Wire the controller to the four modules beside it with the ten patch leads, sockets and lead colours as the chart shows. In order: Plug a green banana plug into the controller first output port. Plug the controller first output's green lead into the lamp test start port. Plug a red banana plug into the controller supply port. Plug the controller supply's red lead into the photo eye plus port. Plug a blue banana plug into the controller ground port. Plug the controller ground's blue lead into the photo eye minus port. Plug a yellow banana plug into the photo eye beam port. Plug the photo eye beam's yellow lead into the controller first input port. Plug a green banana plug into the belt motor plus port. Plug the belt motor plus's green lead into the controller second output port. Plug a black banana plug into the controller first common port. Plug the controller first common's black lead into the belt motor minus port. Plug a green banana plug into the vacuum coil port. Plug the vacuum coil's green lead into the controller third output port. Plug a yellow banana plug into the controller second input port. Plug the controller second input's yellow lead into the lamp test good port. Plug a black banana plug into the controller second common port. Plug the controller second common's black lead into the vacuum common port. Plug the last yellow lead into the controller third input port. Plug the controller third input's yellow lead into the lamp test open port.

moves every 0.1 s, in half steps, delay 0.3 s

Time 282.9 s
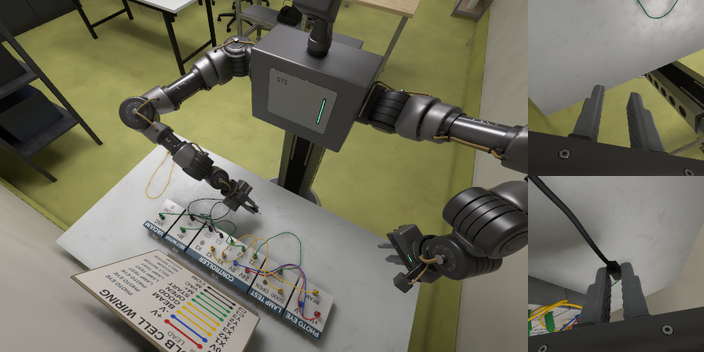C558 R493715345560575473568469567013e403633392 L580652287492596527455473585026e637576302

R439464504540584482500e473466541
R435468505537586479500e473466546
R432474506534586476500e473472552
R430478505531586473500e477474553
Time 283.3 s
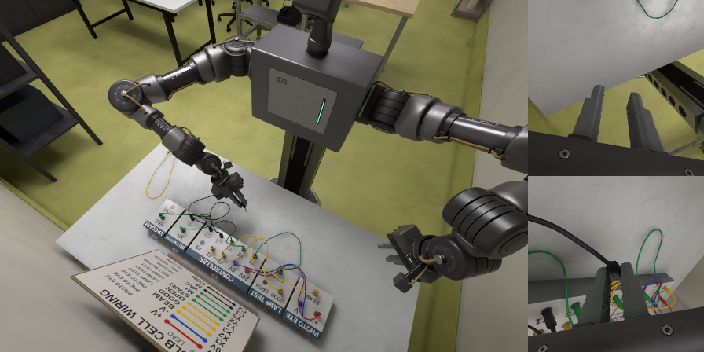C558 R482706346550578463585448507013e397626401 L580652287492596527455472585026e637577302

R430482505529584472500e476482555
R427484504525586471500e480486557
R426486506524586468500
R423488507520586467500
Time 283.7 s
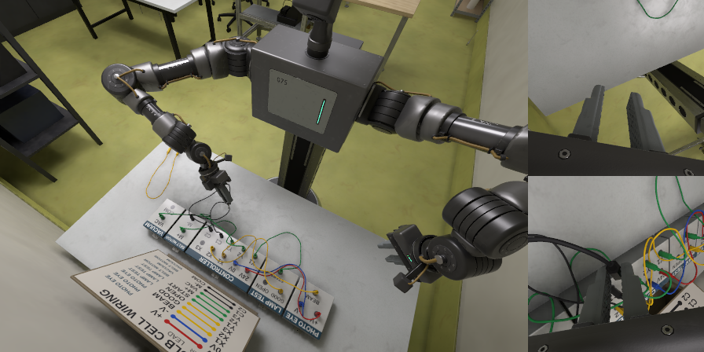C558 R467701347539579453560440447013e392621412 L580652287492596527455473585026e637577302

R422490504519586464500
R424496505515584463500
R424498505511584462500e488498557
R423498507508584458500e491498561
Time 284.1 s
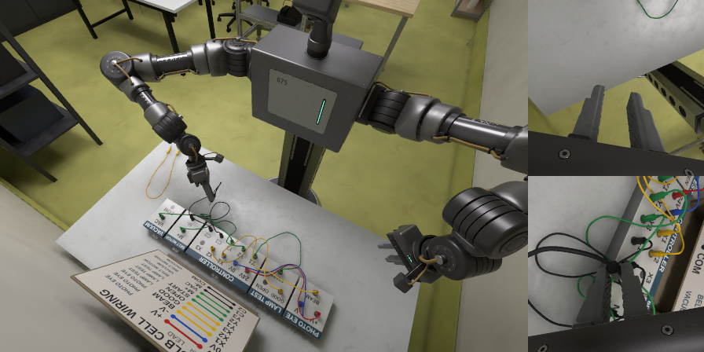C558 R452698349527579445502442418013e388619425 L580652287492596527455473585026e637577302

R424500505505584457500
R426504506503584456500
R428506506500584453500
R430508505496582452500
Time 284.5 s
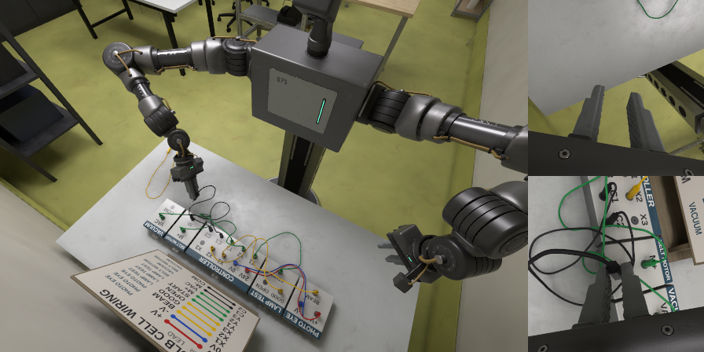C558 R436698350514577438440456433013e387620437 L580652287492596527455472585026e637576302

R432514506493578453500
R433530504492570457500e501518532
R437544505491556465500
R454560503495532479500
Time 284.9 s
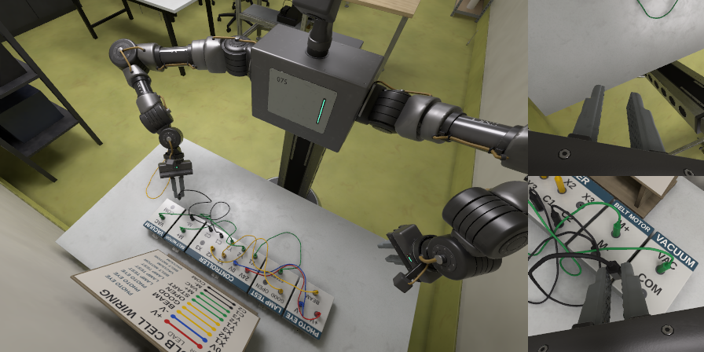C558 R421700351501573432403483481013e387624447 L580652287492596527455473585026e637577302

R473566503498512493500
R489546500
R497518501
R502500501500500500500
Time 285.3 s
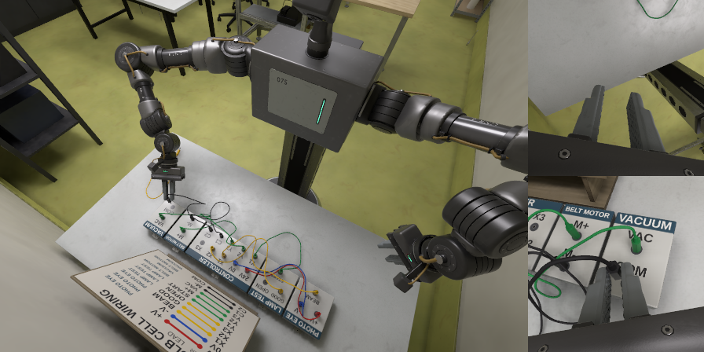C558 R411711352495571430400500507013e388629449 L580652287492596527455473585026e637577302

hold
hold
hold
R500502500
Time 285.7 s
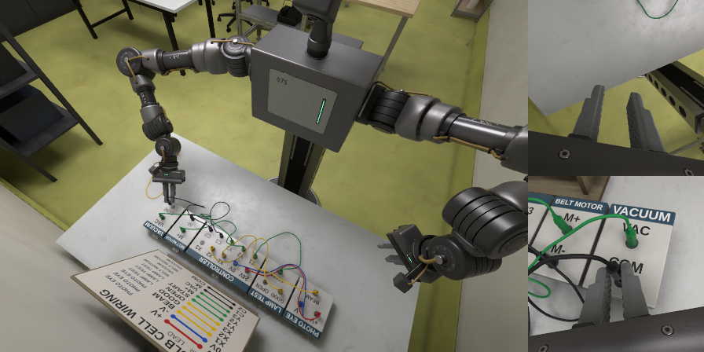C558 R411713352494571430400500508013e388631449 L580652287492596527455473585026e637577302

R499508502
R499510502499500497500
R500512500
R500512500501500498500
R500512500
